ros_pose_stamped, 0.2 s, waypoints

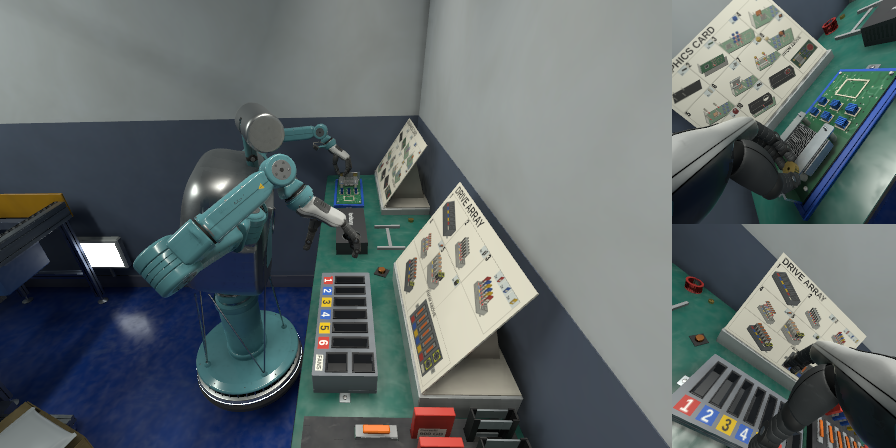R 339 -419 241, 0 0 -100, 94 -35 0, 96, tips 15 -12 123, 21 106 124, 4 106 125. L 523 458 63, -1 0 -100, -92 40 1, 14, tips 16 -32 124, 24 -61 125, 6 -61 125. Base. Camera 255 -1069 701, 13 85 -52, 99 -17 -3
right_pose: {position: {x: 0.3389, y: -0.4192, z: 0.2409}, orientation: {x: 0.821, y: 0.571, z: 0.001, w: 0.001}}
right_gripper: {position: 0.0960}
right_thumb: {thumb_x: 0.0150, thumb_y: -0.0120, thumb_z: 0.1231}
right_index: {index_x: 0.0212, index_y: 0.1057, index_z: 0.1242}
right_middle: {middle_x: 0.0040, middle_y: 0.1063, middle_z: 0.1253}
left_pose: {position: {x: 0.5229, y: 0.4579, z: 0.0631}, orientation: {x: 0.548, y: -0.836, z: -0.001, w: 0.004}}
left_gripper: {position: 0.0139}
left_thumb: {thumb_x: 0.0158, thumb_y: -0.0323, thumb_z: 0.1241}
left_index: {index_x: 0.0242, index_y: -0.0609, index_z: 0.1252}
left_middle: {middle_x: 0.0062, middle_y: -0.0614, middle_z: 0.1252}
base: {forward: 0.0000, left: 0.0000, turn_left: 0.000}

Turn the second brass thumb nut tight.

right_pose: {position: {x: 0.3395, y: -0.4192, z: 0.2409}, orientation: {x: 0.821, y: 0.571, z: 0.001, w: 0.000}}
right_index: {index_x: 0.0212, index_y: 0.1056, index_z: 0.1243}
left_pose: {position: {x: 0.5238, y: 0.4578, z: 0.0640}, orientation: {x: 0.229, y: -0.973, z: 0.002, w: 0.002}}
left_gripper: {position: 0.0003}
left_thumb: {thumb_x: 0.0166, thumb_y: -0.0448, thumb_z: 0.1203}
left_index: {index_x: 0.0229, index_y: -0.0547, index_z: 0.1232}
left_middle: {middle_x: 0.0062, middle_y: -0.0567, middle_z: 0.1229}
base: {forward: -0.0001, left: -0.0007, turn_left: 0.000}
